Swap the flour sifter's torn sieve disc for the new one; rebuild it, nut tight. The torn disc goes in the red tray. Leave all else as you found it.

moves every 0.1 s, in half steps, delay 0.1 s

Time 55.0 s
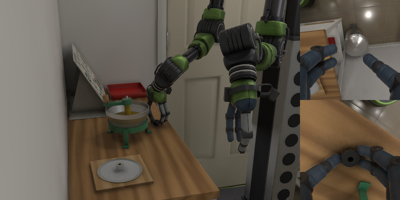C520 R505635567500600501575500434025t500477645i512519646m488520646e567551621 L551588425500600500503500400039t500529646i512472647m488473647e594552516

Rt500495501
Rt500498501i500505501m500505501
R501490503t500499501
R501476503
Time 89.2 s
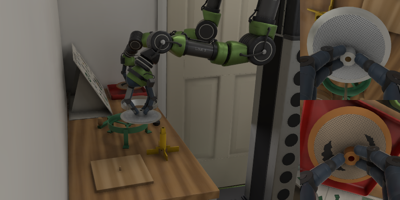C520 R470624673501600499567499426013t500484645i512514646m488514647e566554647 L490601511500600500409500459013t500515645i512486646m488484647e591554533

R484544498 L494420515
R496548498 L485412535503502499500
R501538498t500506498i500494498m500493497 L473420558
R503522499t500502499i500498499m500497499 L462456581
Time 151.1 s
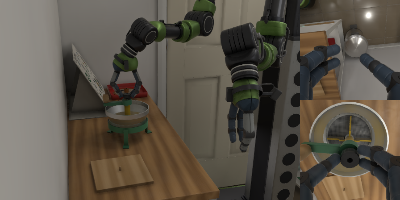C520 R477596540501600501597499524025t500477646i512519647m488520646e551541607 L552588425500600500503500400030t500524646i512477647m488477647e594552516

Rt500506498i500497499m500497499
Rt500510496i500494498m500493498
Rt500505498i500497499m500496499
R503498503500500500500t500505498i500496499m500495499
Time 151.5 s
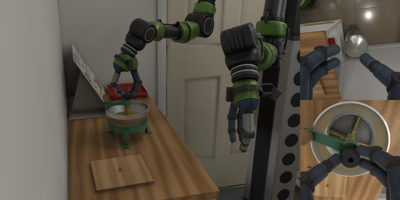C520 R477596539500600500589500545021t500479645i512518646m488519646e552543610 L552588425500600500503500400030t500524646i512477647m488477647e594552516

R503496503500508500500t500507498i500495499m500494499
R503498503500546500500
R503498503501590498500m500493498
R503498503500624500500
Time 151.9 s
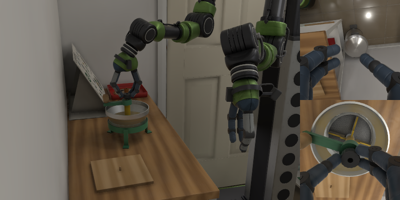C520 R477596539500600500595500533021t500479645i512517646m488519646e552543610 L552588425500600500503500400030t500524646i512477647m488477647e594552516

R503498503502638501500t500509497
R501498503501642503500t500510497i500495498m500493498
R501498503502642501500t500512496i500494498m500492497
R501498503502642501500i500493498m500491497
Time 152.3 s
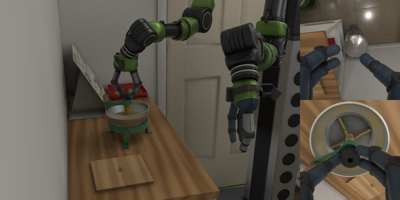C520 R477596539501600499590499456021t500479645i512517646m488518646e548537601 L552588425500600500503500400030t500524646i512477647m488477647e594552516

R500496504502636501500t500509497i500494498m500493498
R500496504502596501500t500503499i500498499m500498499
R500496504502544501500t500499500i500501500m500501500
R501498503501472498500t500497500i500502500m500502500
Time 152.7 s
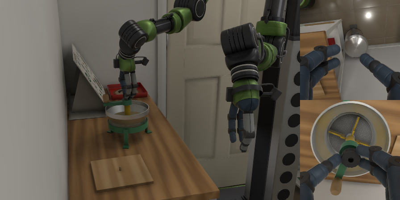C520 R477596539500600500541500409022t500480645i512518646m488519646e539523590 L552588425500600500503500400030t500524646i512477647m488477647e594552516

R501498503501414498500t500496500i500503500m500503500
R503498503500376500500
R502498505500362500500
R502498505499358502500i500502500m500502500
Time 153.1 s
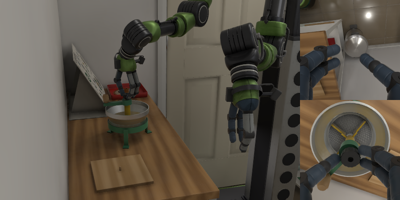C520 R477596539501600500577499437028t500476645i512521646m488522646e543529594 L552588425500600500503500400030t500524646i512477647m488477647e594552516

R501498503499358502500t500503501i500497501m500496501
R501498503497358501500
R499498502497366501500t500504500m500495500
R499498502497404503500t500501499i500499499m500499499
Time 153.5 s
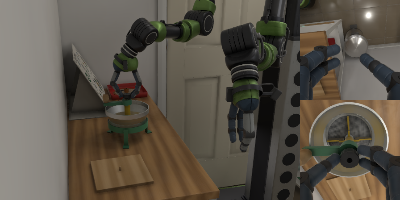C520 R477596540501600501599498514025t500477646i512519647m488520647e551540605 L552588425500600500503500400030t500524646i512477647m488477647e594552516

R499498502497458503500t500506498i500497498m500497498
R503498503497530501500t500510496i500494497m500493497
R504498502498586499500t500508497i500496498m500494498
R504498502500622500500t500506498i500498499m500496498
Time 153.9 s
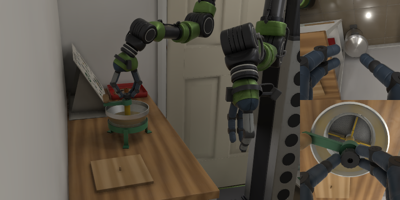C520 R477596540501600500595499532022t500479645i512516645m488519646e552543610 L552588425500600500503500400030t500524646i512477647m488477647e594552516

R504498502500638500500t500507498i500497499m500495498
R501496503502644501500t500508497m500494498
R501496503502646501500t500509497i500495499m500493498
R501496503504644502500t500511497i500494499m500492498
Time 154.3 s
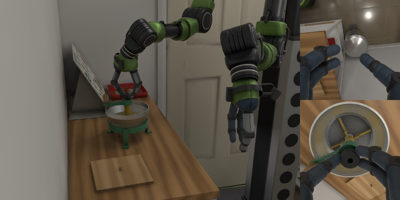C520 R477596540501600499590498457021t500479644i512516645m488519646e548537601 L552588425500600500503500400030t500524646i512477647m488477647e594552516

R501496503504636502500t500507498i500495499m500494499
R500494504504598502500t500502499i500499499m500498499
R500496504502546501500t500499500i500501500m500501500
R498496504502474501500t500498500i500502500m500502500
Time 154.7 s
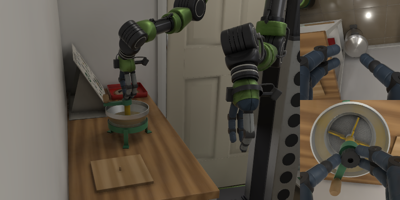C520 R477596539500600500541500409022t500479644i512517645m488519646e539523590 L552588425500600500503500400030t500524646i512477647m488477647e594552516

R498496504500416500500t500498500i500502500m500502500
R502496505500378500500
R502498505500362500500t500499500
R502498505499358502500
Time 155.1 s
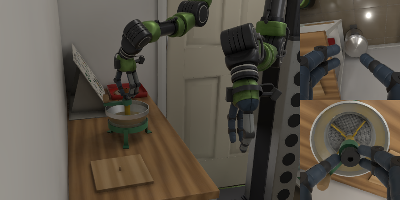C520 R477596539501600500577499437027t500477644i512520646m488521646e543529594 L552588425500600500503500400030t500524646i512477647m488477647e594552516

R503498503499358502500t500502501i500498501m500497501
R501498503497358501500
R501498503497366501500t500498501i500502501m500500501
R499498502497404503500t500502499i500500499m500499499
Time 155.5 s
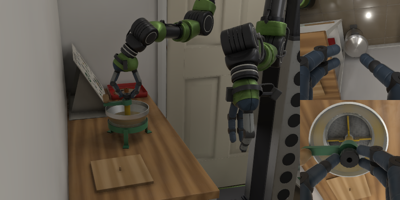C520 R477596539502600501599498514025t500477646i512518646m488519647e551540605 L552588425500600500503500400030t500524646i512477647m488477647e594552516

Rt500507498i500496499m500496498
R501498503t500514495i500490497m500490496
Rt500511497i500492498m500492498
Rm500492498
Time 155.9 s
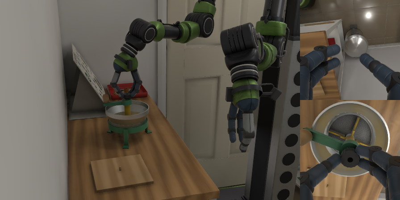C520 R477596539500600500589500545021t500479644i512517646m488518646e552543610 L552588425500600500503500400030t500524646i512477647m488477647e594552516

hold
R503498503500524500500
R503498503500568500500
R503498503500610500500
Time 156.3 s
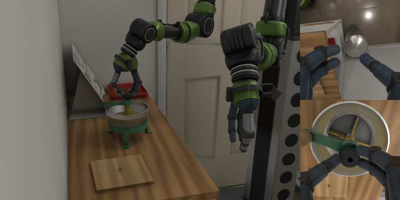C520 R477596539500600500592500539021t500479645i512516646m488518646e552543610 L552588425500600500503500400030t500524646i512477647m488477647e594552516

R503498503500634500500
R501498503500642500500t500512496i500493498m500492497
R501498503502642501500
R501498503502642501500
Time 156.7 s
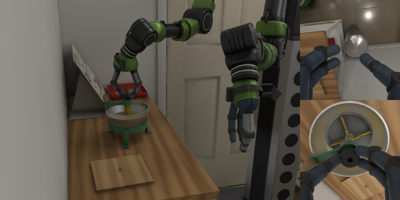C520 R477596539501600499594498465020t500479645i512516646m488518646e549538602 L552588425500600500503500400030t500524646i512477647m488477647e594552516

R501498503502642501500t500511496m500491497
R500498504504618502500t500505499i500496499m500495499
R500498504504574500500t500499500i500499500m500500501
R500498504503508499500t500498500i500501500m500501500
